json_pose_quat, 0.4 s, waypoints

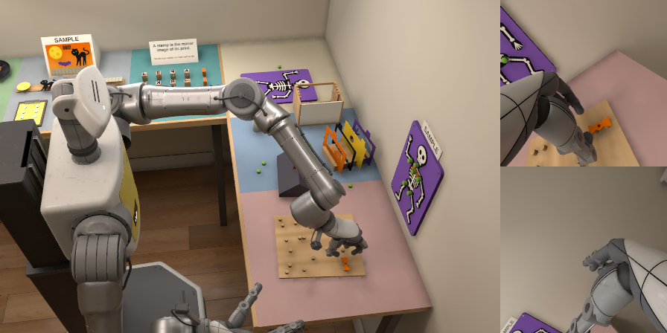R 434 -405 294, 84 54 3, 54 -84 0, 104, tips 9 -10 133, 25 112 135, 7 113 135, -11 113 131. L 696 -174 48, 6 -7 -100, -100 7 -6, 19, tips 16 -26 122, 17 -75 124, 7 -47 80, -11 -44 71. Base. Camera 303 -827 1233, 12 65 -75, 98 -18 0
{"right": {"position": [0.434, -0.405, 0.294], "rotation": [0.201, -0.670, -0.196, -0.687], "gripper": 0.104, "thumb": [0.009, -0.010, 0.133], "index": [0.025, 0.112, 0.135], "middle": [0.007, 0.113, 0.135], "ring": [-0.011, 0.113, 0.131]}, "left": {"position": [0.696, -0.174, 0.048], "rotation": [0.003, 0.681, -0.731, 0.047], "gripper": 0.019, "thumb": [0.016, -0.026, 0.122], "index": [0.017, -0.075, 0.124], "middle": [0.007, -0.047, 0.080], "ring": [-0.011, -0.044, 0.071]}, "base": [0.000, 0.000, 0.000]}

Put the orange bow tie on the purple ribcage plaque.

{"right": {"rotation": [0.201, -0.669, -0.197, -0.688]}, "left": {"position": [0.696, -0.173, 0.046], "rotation": [0.004, 0.682, -0.730, 0.050], "thumb": [0.016, -0.026, 0.123], "middle": [0.007, -0.047, 0.079]}}
